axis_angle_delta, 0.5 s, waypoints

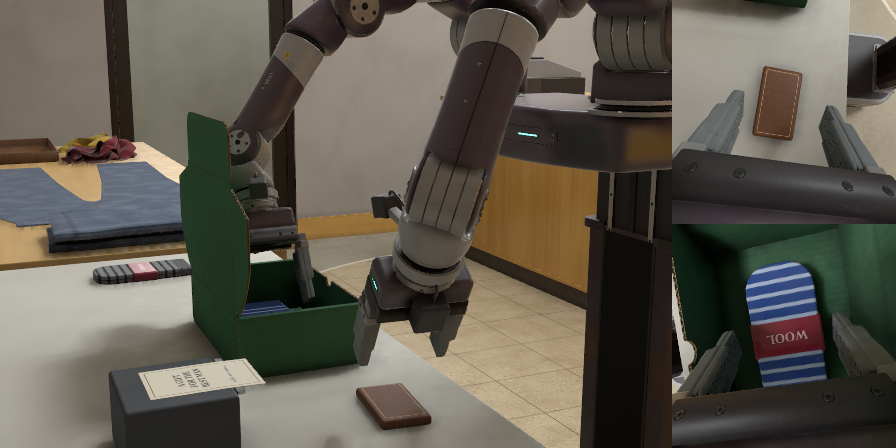R 514 0 862, -1 50 -87, 100 0 -1, 94. L 462 305 884, -6 -55 -83, -99 10 1, 78. Base. Camera 856 1122 1204, -36 -91 -20, -93 37 -1

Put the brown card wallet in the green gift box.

right position: -2.6 -6.4 8.8; rotation: -0.02 0.88 0.48 0.2
left position: 0.0 0.0 0.0; rotation: 0.87 -0.46 0.16 0.1
base: 0.0 0.0 0.0
